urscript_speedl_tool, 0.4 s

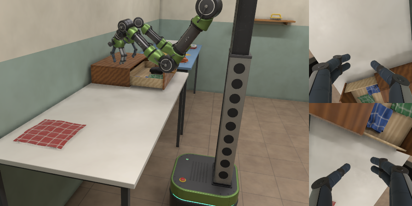R -175 377 1857, 0 100 1, 97 0 23, 47, tips 0 -33 146, 12 31 147, -12 32 147. L -222 374 1657, -1 100 0, -77 0 64, 47, tips 0 33 146, 12 -32 147, -12 -31 147. Base. Camera 642, 1 37 93, 100 -3 0

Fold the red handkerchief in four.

speedl(in_tool([-0.001, -0.001, 0.000, 0.00, 0.00, 0.00]), a=5) # right
rq_move(159) # right
set_thumb([0.000, 0.000, 0.000]) # right
set_index([0.000, 0.000, 0.000]) # right
set_middle([0.000, 0.000, 0.000]) # right
speedl(in_tool([0.001, 0.000, 0.000, 0.00, 0.00, 0.00]), a=5) # left
rq_move(158) # left
set_thumb([0.000, 0.000, 0.000]) # left
set_index([0.000, 0.000, 0.000]) # left
set_middle([0.000, 0.000, 0.000]) # left
set_base([0.031, 0.287, 0.000])
